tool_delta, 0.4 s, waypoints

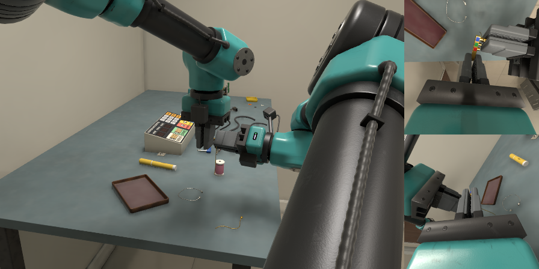R 54 271 708, -93 1 37, 26 72 64, 4. L 16 262 673, 1 100 0, 93 -1 -37, 6. Camera 437, 1 34 94, 100 -4 0

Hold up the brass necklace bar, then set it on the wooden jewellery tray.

R500500500501500595502 L500500500500500500495
